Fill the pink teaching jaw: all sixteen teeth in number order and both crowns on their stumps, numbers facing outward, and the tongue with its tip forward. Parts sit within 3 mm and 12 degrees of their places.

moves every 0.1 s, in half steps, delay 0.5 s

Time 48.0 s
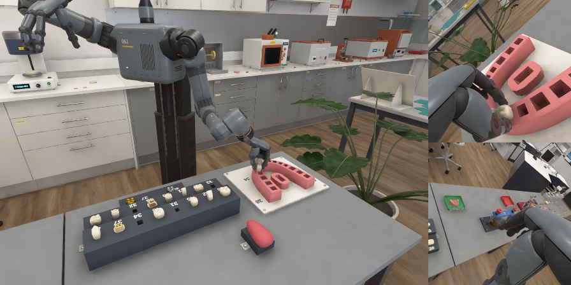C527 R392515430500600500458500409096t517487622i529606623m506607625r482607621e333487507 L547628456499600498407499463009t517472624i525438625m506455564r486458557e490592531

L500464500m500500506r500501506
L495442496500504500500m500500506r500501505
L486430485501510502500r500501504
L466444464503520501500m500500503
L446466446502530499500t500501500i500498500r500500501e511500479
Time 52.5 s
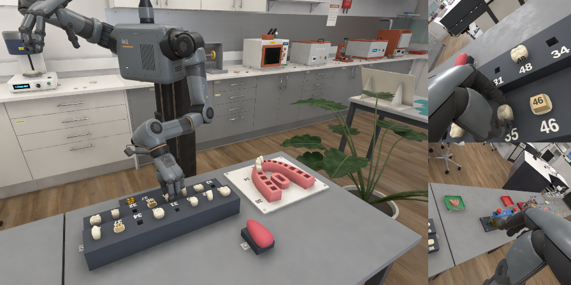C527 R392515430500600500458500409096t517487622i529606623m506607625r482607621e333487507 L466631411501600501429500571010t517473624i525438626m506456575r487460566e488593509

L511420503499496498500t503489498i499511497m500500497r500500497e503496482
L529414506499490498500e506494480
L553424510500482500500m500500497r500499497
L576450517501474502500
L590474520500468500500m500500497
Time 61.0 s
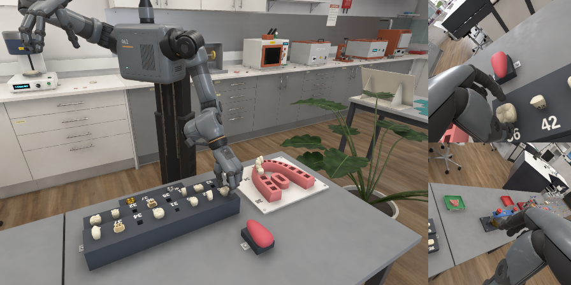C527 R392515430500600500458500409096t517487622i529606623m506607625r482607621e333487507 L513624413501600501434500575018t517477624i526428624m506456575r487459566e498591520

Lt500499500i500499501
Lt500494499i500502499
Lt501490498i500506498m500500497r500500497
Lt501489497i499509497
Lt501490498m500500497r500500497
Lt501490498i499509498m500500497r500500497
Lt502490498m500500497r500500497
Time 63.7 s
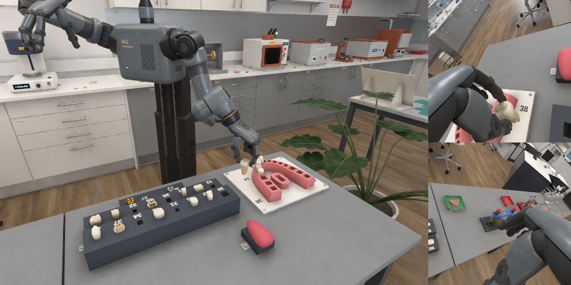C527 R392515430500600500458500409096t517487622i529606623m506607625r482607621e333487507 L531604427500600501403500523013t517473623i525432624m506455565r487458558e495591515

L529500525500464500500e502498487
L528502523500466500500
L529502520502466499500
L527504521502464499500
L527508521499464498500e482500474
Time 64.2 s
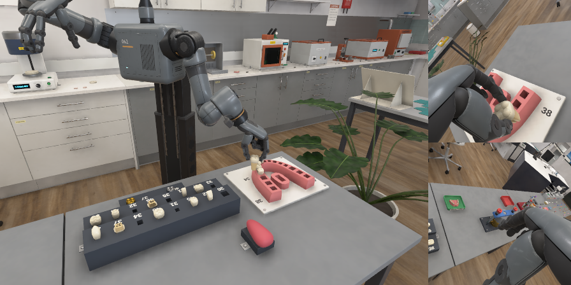C527 R392515430500600500458500409096t517487622i529606623m506607625r482607621e333487507 L539604434500600500401500489013t517473623i525432624m506456567r487458559e493592511

L526512519499468498500e471500471
L517526513500478500500t500496499i500505499r500500501e475500482
L510538508500486500500e487502498
L503538505
L501530502i500504500
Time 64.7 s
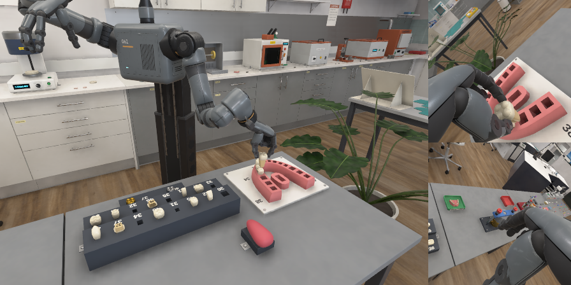C527 R392515430500600500458500409096t517487622i529606623m506607625r482607621e333487507 L547606440500600500410500456013t517473623i525432624m506456567r487458559e491591506

L500516500
L500504500
hold
hold
L498510501502500496500
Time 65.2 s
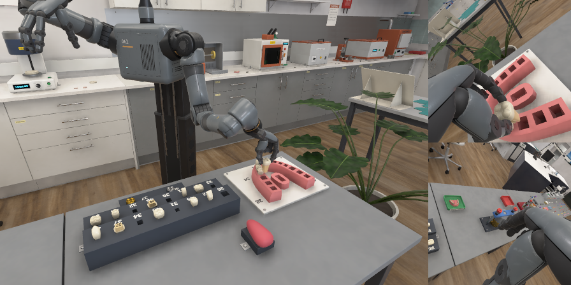C527 R392515430500600500458500409096t517487622i529606623m506607625r482607621e333487507 L549614442499600500416500446013t517474623i525432625m506456567r487458560e487592504

L496520500504502495500
L497528499504502495500
L497534499
L498536501
L500534500
L500528500
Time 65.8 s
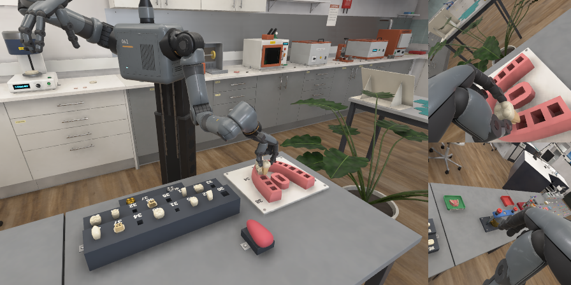C527 R392515430500600500458500409096t517487622i529606623m506607625r482607621e333487507 L549617442501600501416502446013t517473623i525432625m506456567r487458560e487592505

L500520500t501497500i500503499
L500512500t500499500i500501500
L500506500t500501500i500499500
Lt500501500i500498500
Lt500502500i500498500
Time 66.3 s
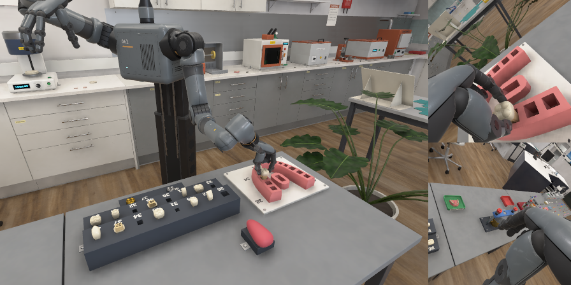C527 R392515430500600500458500409096t517487622i529606623m506607625r482607621e333487507 L549626442503600503415504447013t517473623i525432625m506456567r487458560e485593507

Lt500503500i500497500
Lt500505500i500495500m500500501r500500501
L500498500t500505500m500500504r500501504
L500486500i500498500m500500506r500501505
L500468500m500500505r500501504
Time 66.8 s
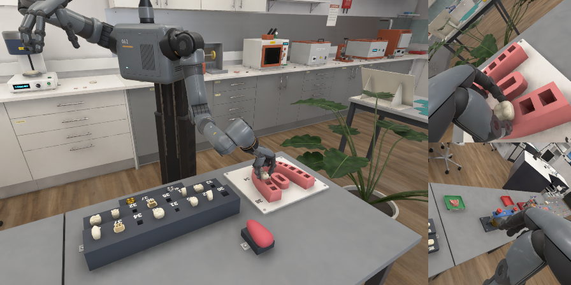C527 R392515430501600500458500409096t517487622i529606623m506607625r482607621e333487507 L549628442503600503415504447015t516475623i526430625m506456567r487458560e485593507

L497446499m500500504r500501503
L492430498500504500500
L467438480500514500500r500500501e503498493
L437458461501526502500t501499500i500503500
L420478450501532502500t501497500i500504499
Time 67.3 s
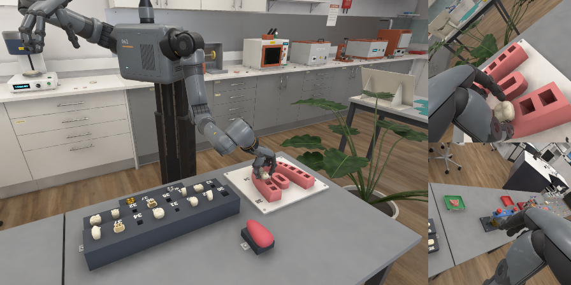C527 R392515430500600500458500409096t517487622i529606623m506607625r482607621e333487507 L549626442503600503415504447023t516480623i526425625m506456572r487459564e485592507

L414492447498534501500t500499500i500502500
L413498445498534501500t500499500i500502500
L414500447501534502500t500495499i499506499m500500499r500500499
L414500447501534502500t500500501i500501500m500499500r500500501e485500490
L414500447499534503500t500500501
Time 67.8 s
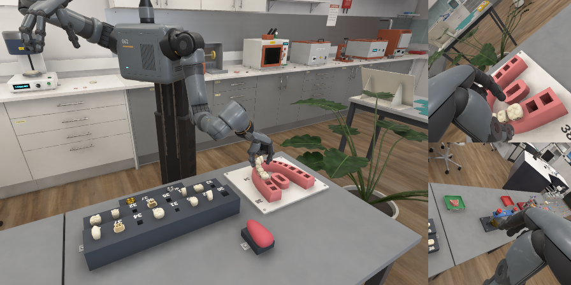C527 R392515431500600500458500409096t517487622i529606623m506607625r482607621e333487507 L539612436503600502409503459022t517480623i526427625m506457575r487460566e484592505

L414500447499534503500m500500501r500500501
L413500445498532501500
L413498445498530501500t500500499
L414498447499532503500
L414500447499532503500
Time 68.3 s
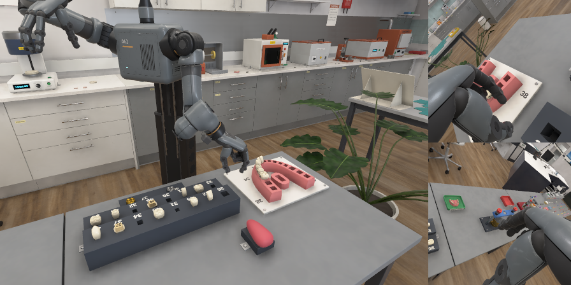C527 R392515430500600500458500409096t517487622i529606623m506607625r482607621e333487507 L515611421503600501400503491017t517477624i525431625m506456574r487460567e478592502

L414500447500530500500
L414500447500528500500
L416498446499528503500e484484465
L416498446499528503500
L416500446498528501500
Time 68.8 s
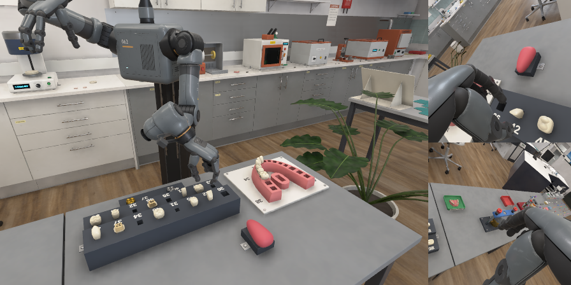C527 R392515430500600500458500409096t517487622i529606623m506607625r482607621e333487507 L491611405501600501402501522019t517478623i526430625m506456575r487460567e471590495

L411500446498528501500e490476457
L411498446501528502500e510472447
L417502448501526502500e514466442
L423508451501524502500e496464451
L435516458499520503500e481470465
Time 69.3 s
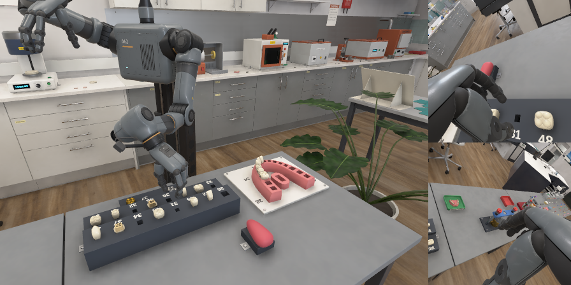C527 R392515430500600500458500409096t517487622i529606623m506607625r482607621e333487507 L468611390501600501412501547019t517478623i526430625m506456575r487460567e465586485

L451524469498514501500
L471530483498508501500
L490528495
L500518500
hold
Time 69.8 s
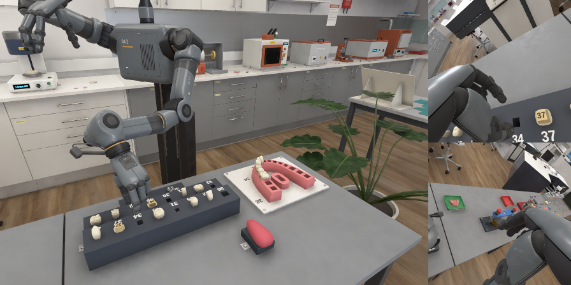C527 R392515430500600500458500409096t517487622i529606623m506607625r482607621e333487507 L445613375501600502426500567019t517478623i526430625m506456575r487460567e464576472

hold
hold
hold
L500500500
L500504500
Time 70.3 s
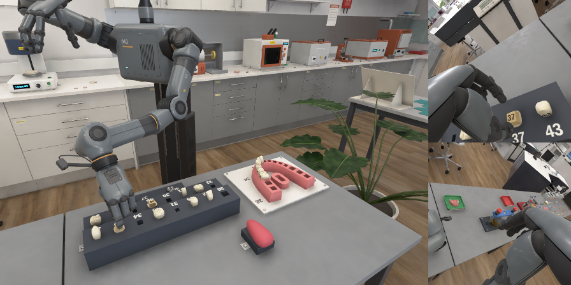C527 R392515430500600500458500409096t517487622i529606623m506607625r482607621e333487507 L439619372501600501430500571019t517478623i526430625m506456575r487460567e462575471

L500516500
L499524503t500496500i500505500
L499524503
L500518500i500505500
L500508500t500497500i500505500
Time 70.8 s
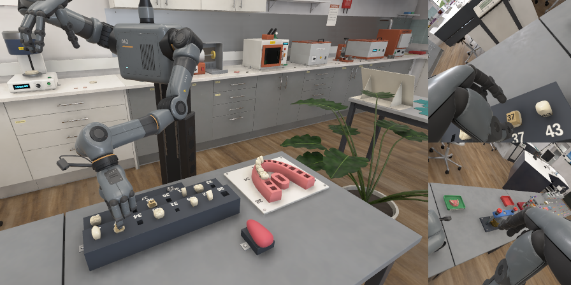C527 R392515430501600500458500409096t517487622i529606623m506607625r482607621e333487507 L439619372501600501430500571019t517478623i526430625m506456575r487460567e462575471

Lt500497500i500505500
Li500505500
Lt500497500i500506500
Lt500497500i500506500
Lt500496501i500506500
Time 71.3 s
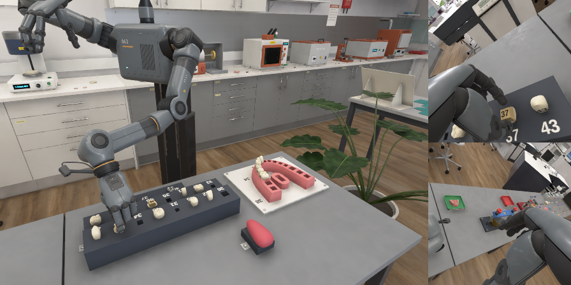C527 R392515430501600500458500409096t517487622i529606623m506607625r482607621e333487507 L439624372501600501430500571013t517475623i525435625m506456575r487460567e462575471

Lt500498500i500503499r500500499
Lt501494498i500507497m500500498r500500498
L500496500t501490496i499510495m500500497r500500497
L500478500t501490497m500500497r500500497
L501454502t501489497i499511496m500500497r500500497
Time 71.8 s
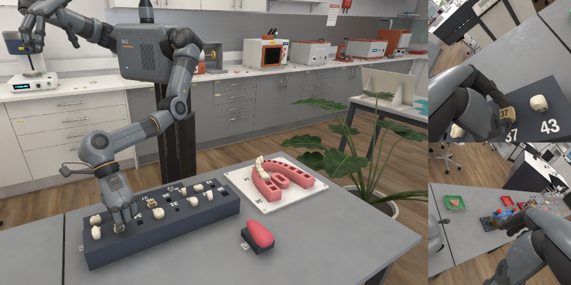C527 R392515430500600500458500409096t517487622i529606623m506607625r482607621e333487507 L439624372501600501430500571006t517472623i524442626m506456575r487460567e462576471

L502432503t502489498m500500497r500500497
L515424510500496500500t503489498m500500497r500500497
L545434524500486500500m500500497r500500497
L575454539503478501500
L589476546503474501500m500500497r500499497
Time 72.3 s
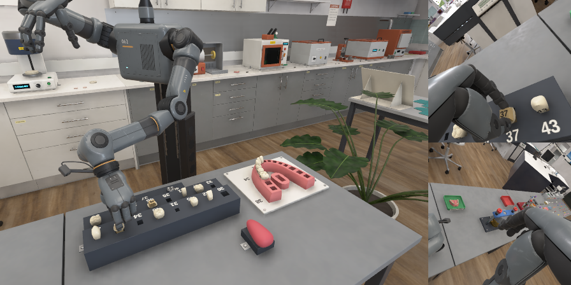C527 R392515430500600500458500409096t517487622i529606623m506607625r482607621e333487507 L439621372501600501430500571004t516471623i524443625m506456572r487460564e462575471

L594492550500470500500
L594500550499468498500m500500497r500499498
L594502550501468497500e541522533
L594502550502468499500m500499498r500499499
L594502550502468499500
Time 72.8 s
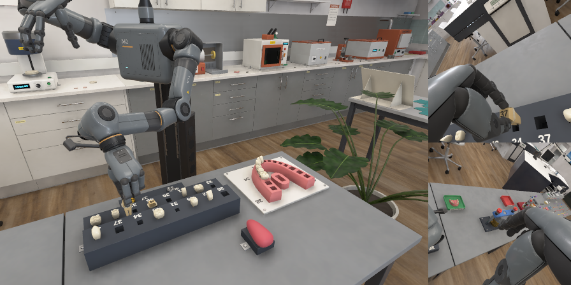C527 R391515430501600500458500409096t517487622i529606623m506607625r482607621e333487507 L451604379500600501422499562004t516470623i524443625m506456568r487460560e468579475

L594502550502468499500
L594500550500466500500
L594500550500466500500e510512529
L594500550502466499500e504510526
L591502550502464499500
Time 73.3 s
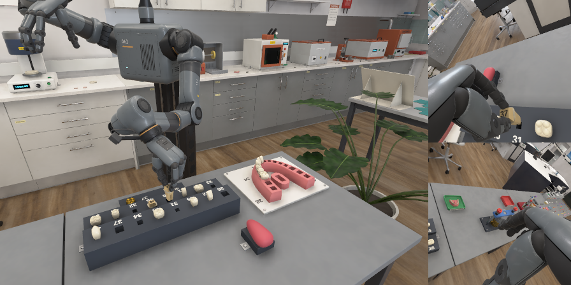C527 R392515430501600500458500409096t517487622i529606623m506607625r482607621e333487507 L477604393500600500407500536004t516470623i524443625m506455564r487458557e478586485

L593500549501464497500e502506515
L593500549501464497500e500506512
L591502550502464499500e510502508
L590500548502464499500e514498503
L589498546499464498500e508498498
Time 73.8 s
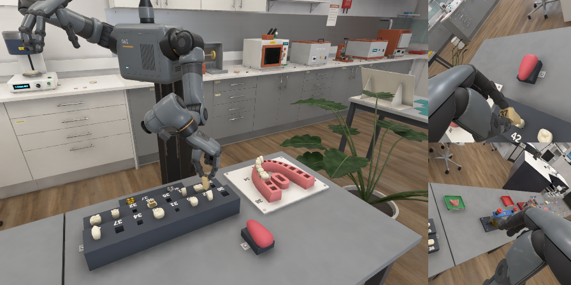C527 R392515430501600500458500409096t517487622i529606623m506607625r482607621e333487507 L503604407499600501400499505005t516470623i524443625m506455564r487458557e482589492

L588500545499464498500e505496492
L585502544502464499500e502494485
L583504543502464499500t504489497r500499500e498492478
L572516538501468497500e493492476
L551532525501478497500e490496487
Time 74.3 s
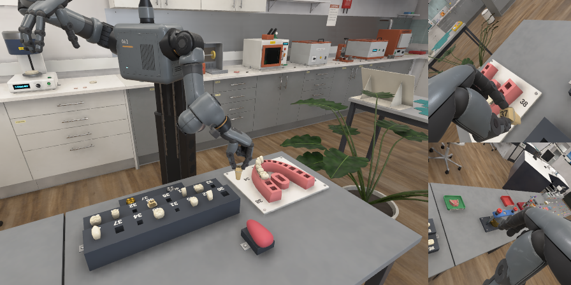C527 R392515430501600500458500409096t517487622i529606623m506607625r482607621e333487507 L528604421500600501405500470005t516470623i524443625m506455564r487458557e484589494

L527542514500488500500
L510540505
L501528502
L498512501501500497500
hold
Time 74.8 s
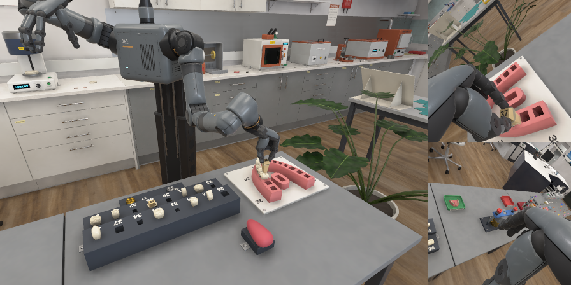C527 R392515430500600500458500409096t517487622i529606623m506607625r482607621e333487507 L550607433500600501419500442005t517470623i524443625m506455564r486457557e483587489

hold
L500512500
L499526503
L499532503
L498532501
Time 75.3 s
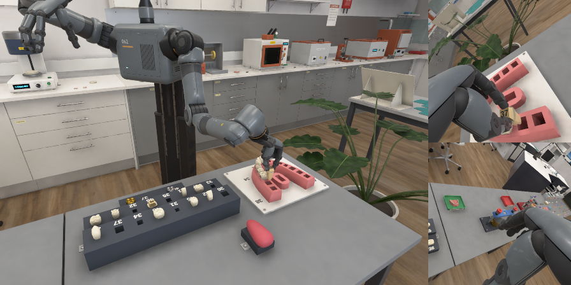C527 R392515430500600500458500409096t517487622i529606623m506607625r482607621e333487507 L552614434500600501421501439005t517470623i524443625m506455564r486457557e483588490

L500534500
L500532500
L500526500
L500518500t502492498i499508497
L500510500t501497499i500503499
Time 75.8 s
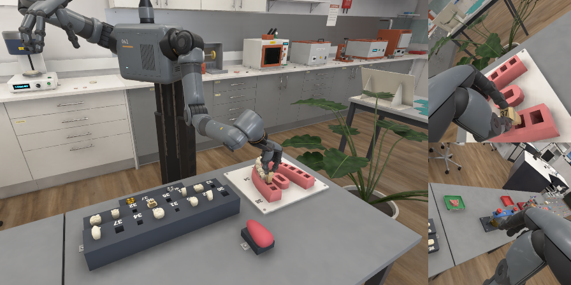C527 R392515430500600500458500409096t517487622i529606623m506607625r482607621e333487507 L552620434501600501421501439005t517470623i524443625m506455564r486457557e482589492

L500504500t500501500i500499500
Lt500501500i500499500
Lt500502500i500498500
Lt500502500i500498500
Lt501506500i501493500m500500502r500501501
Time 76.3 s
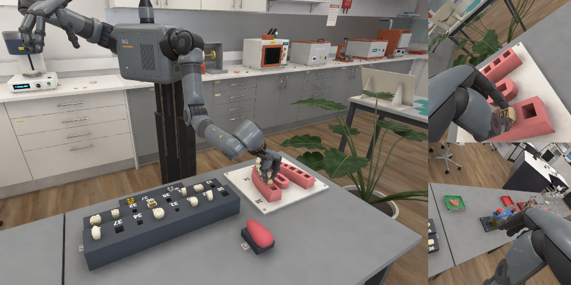C527 R392515430500600500458500409096t517487622i529606623m506607625r482607621e333487507 L552627434501600501421501439005t517470623i524443625m506455564r486457557e482589492

L500498500t500507500i501489500m500501505r500501505
L498484501t500505500i501491500m500502507
L498464501t500501500m500501507r500501505
L493444497500504500500t500499500m500500506r500501505
L484430493500508500500r500501504
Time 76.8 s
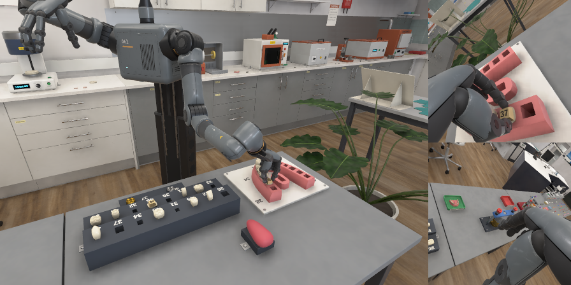C527 R392515430500600500458500409096t517487622i529606623m506607625r482607621e333487507 L552627434501600501421501439009t517473623i525440625m506455564r486457557e482589492

L454442481500518500500r500501503
L422464468500528500500t500501500i500499500
L403484461502534499500t500503500i500497500
L401494460500536500500
L401500460501538502500e468506520
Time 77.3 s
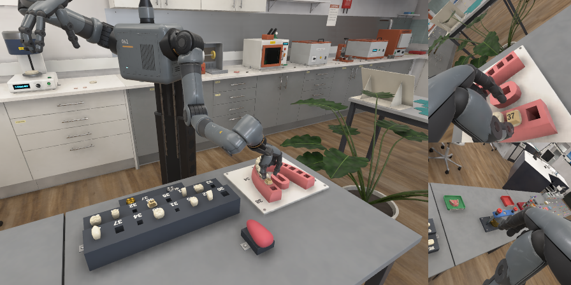C527 R392515430500600500458500409096t517487622i529606623m506607625r482607621e333487507 L551618434501600501420501440018t517478623i526430625m506457573r487459564e481589491

L402500462501536502500
L402500462498534501500
L402500462498534501500e478502511
L400500463501534502500e495502508
L400500463501534502500e490500503
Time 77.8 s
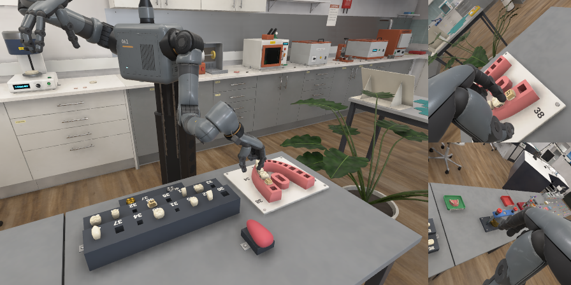C527 R391515430500600500458500409096t517487622i529606623m506607625r482607621e333487507 L529611424501600501406502466022t517480623i526427625m506456574r487460566e471590495

L403500463499534503500e492498498
L401500464499532503500e499498494
L401500464500532500500e491496489
L401500464500532500500e480492486
L399500465499530503500
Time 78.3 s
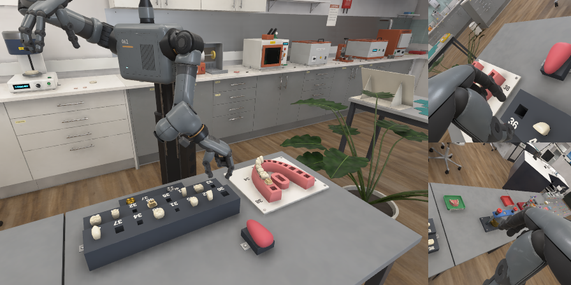C527 R392515430500600500458500409096t517487622i529606623m506607625r482607621e333487507 L501611413501600501400501499022t517480623i526427625m506456574r487460566e466591498

L399500465499530503500
L399500468500530500500e484488477
L399500468500530500500e494488471
L401500469499528503500e486484469
L401500469499528503500
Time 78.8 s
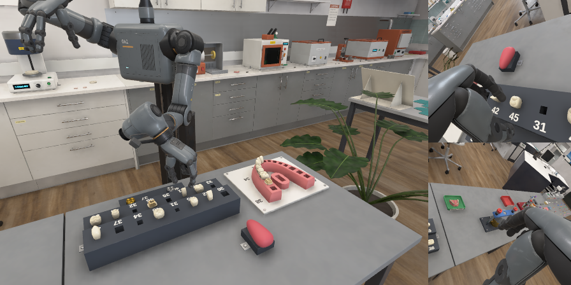C527 R392515430500600500458500409096t517487622i529606623m506607625r482607621e333487507 L474611403501600501404501530022t517480623i526427625m506456574r487460566e462589494

L399498468500528500500
L397500469500528500500
L400506470499526503500e480472463
L409516474499524503500e497472457
L440536483498516501500e510480463
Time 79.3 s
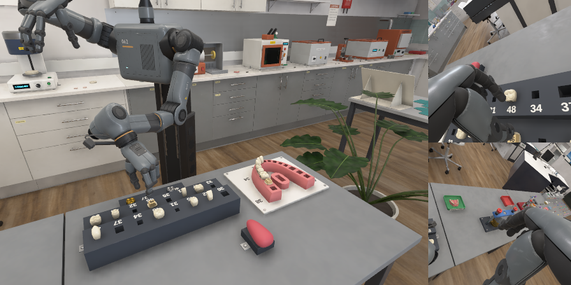C527 R392515430500600500458500409096t517487622i529606623m506607625r482607621e333487507 L445612393501600501416500555022t517480623i526427625m506456574r487460566e457584487

L473554491e519490477
L493552497501502502500e521498485
L500536500e519500489
L501518502e513500494
L500506500
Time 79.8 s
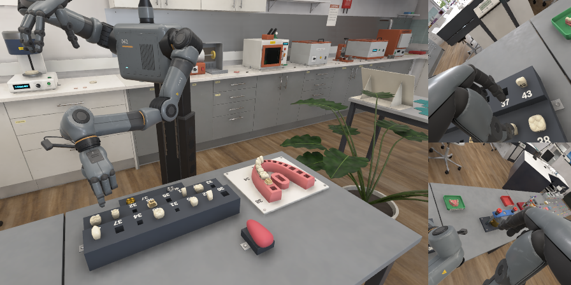C527 R391515430501600500458500409096t517487622i529606623m506607625r482607621e333487507 L419614385501600501432500574022t517480623i526427625m506456574r487460566e452577476

hold
hold
hold
hold
L501510502
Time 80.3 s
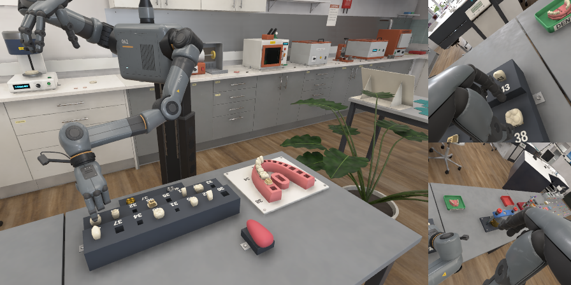C527 R392515430500600500458500409096t517487622i529606623m506607625r482607621e333487507 L417624384501600501433500575022t517480623i526427625m506456574r487460566e456576474

L501520502e506500499
L500526500e509498495
L502524499t500497500i500504500e506498494
L500520500t500494500i500506500
L500514500i500506500
L498506501t500496500i500507499
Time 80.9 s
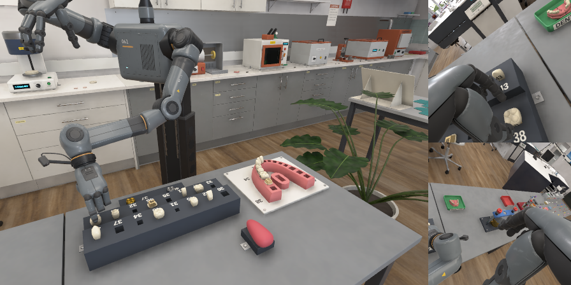C527 R392515430501600500458500409096t517487622i529606623m506607625r482607621e333487507 L417626385501600501434500575022t517480623i526427625m506456574r487460566e456576474

Lt500496500i500507499
hold
Lt500498499i500502499
Lt501494498i500506498m500500498r500500498
Lt501490498i499510497m500500497r500500497
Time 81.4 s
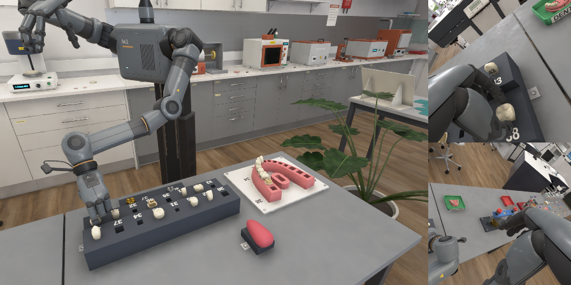C527 R392515430500600500458500409096t517487622i529606623m506607625r482607621e333487507 L417631384501600501433500575014t517475623i525434625m506456574r487460566e456576473

L500498500m500500497
L500484500m500500497r500500497e512498493
L501464502m500500497r500500497e520496488
L503440501t502490498m500500497e519494489
L505424501m500500497r500500497
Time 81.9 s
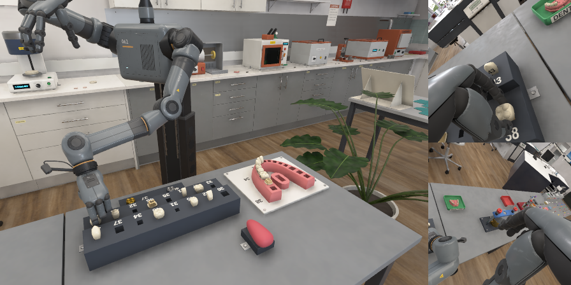C527 R392515430500600500458500409096t517487622i529606623m506607625r482607621e333487507 L417631384501600501433500575011t517474623i525436624m506456573r487460565e456576473

L520414506500496500500
L539416514500490500500m500500497r500499497
L565436519500482500500
L587462524502478499500
L598486530502474499500m500499498r500499499
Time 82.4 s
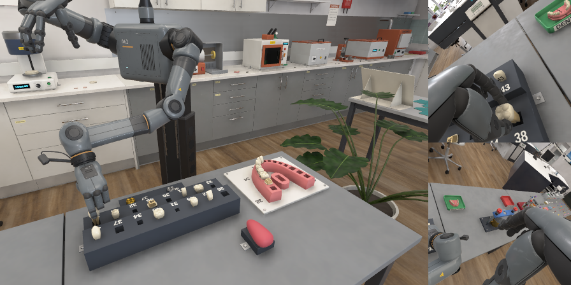C527 R392515430500600500458500409096t517487622i529606623m506607625r482607621e333487507 L417619384500600501433500575011t516473623i525436625m506456568r487460560e460575471

L602496529500472500500
L602500529500472500500
L600502530502472499500
L599502531501472497500
L599500528501472497500e531516532
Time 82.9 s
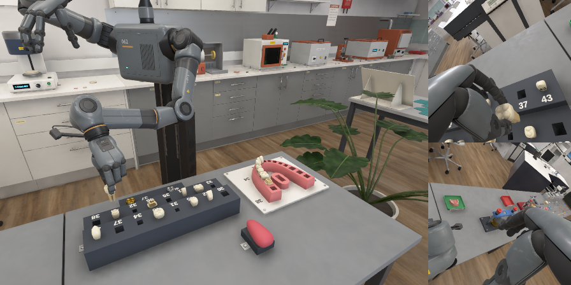C527 R392515430501600500458500409096t517487622i529606623m506607625r482607621e333487507 L436604390500600501422500562011t516473623i525436625m506456565r487458557e471579474

L599500528502472499500e508520537
L599500528502470499500e492520540
L599500528500470500500e489516535
L598500530499470498500e493512527
L598502530501468497500e496510521
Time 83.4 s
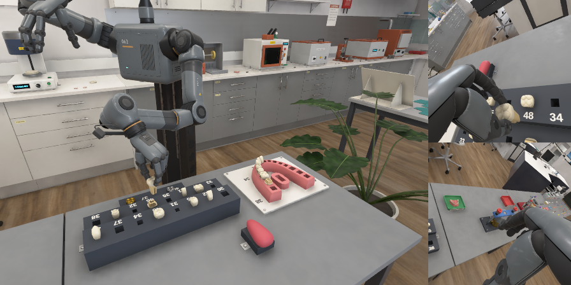C527 R392515430501600500458500409096t517487622i529606623m506607625r482607621e333487507 L464604399500600500408500540011t516473623i525436625m506455564r487458557e482585483

L599502528502468499500e499506514
L601500527502468499500e502504508
L599500528499468498500e507502503
L599500528499466498500e509498499
L599500528501466497500e513496494
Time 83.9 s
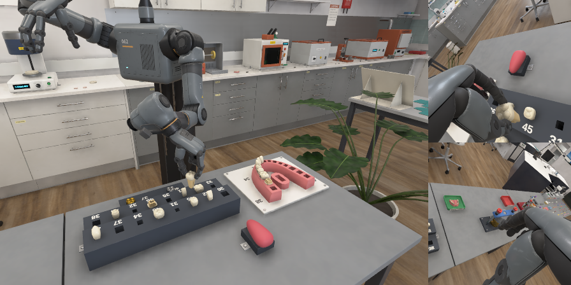C527 R392515430501600500458500409096t517487622i529606623m506607625r482607621e333487507 L491604407500600501401500512011t516473623i525436625m506455564r487458557e480589492

L599498528502466499500e513494487
L599498528500466500500t503490497r500499499e501492478
L598498527499466498500e488488470
L598502527501466497500e486482462
L596506526501466497500e491478454
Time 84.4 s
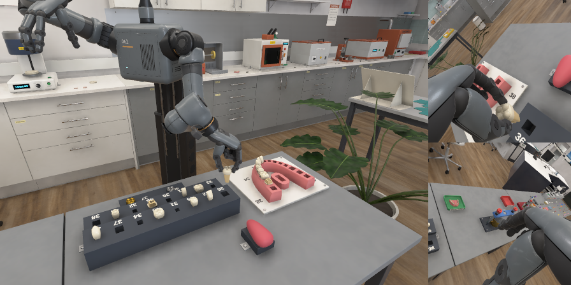C527 R392515430501600500458500409096t517487622i529606623m506607625r482607621e333487507 L519604415500600501402500480011t516473623i525436625m506455564r487458557e482589493

L587512524499468498500e494476452
L560530517499476498500e495482468
L533544508501488497500e498492489
L511542503501496497500
L501530502
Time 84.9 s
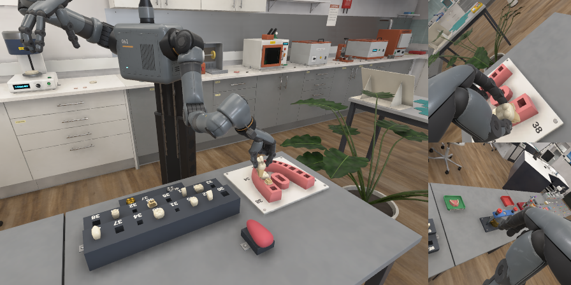C527 R392515430501600500458500409096t517487622i529606623m506607625r482607621e333487507 L546605424499600501414500449011t517473623i525436625m506455564r486457556e481585484

L498516501
hold
hold
L499512498501502502500
L497524499
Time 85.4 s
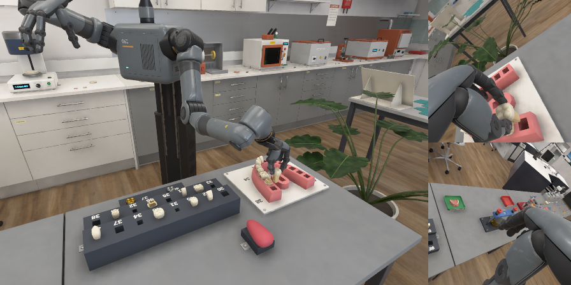C527 R392515430500600500458500409096t517487622i529606623m506607625r482607621e333487507 L555615426500600501421500439011t517473623i525436625m506455564r486457556e481583480

L498532501
L498534501
L500534500
L500532500
L500526500
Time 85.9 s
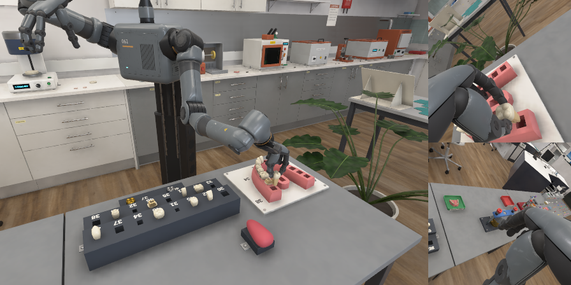C527 R392515430500600500458500409096t517487622i529606623m506607625r482607621e333487507 L555618426499600501420500440011t517473623i525436625m506455564r486457556e480583481

L498518501t502493499i499508498
L500510500t501498500i500503500
L500504500t500501500i500499500
Lt500501500i500499500
Lt500502500i500498500
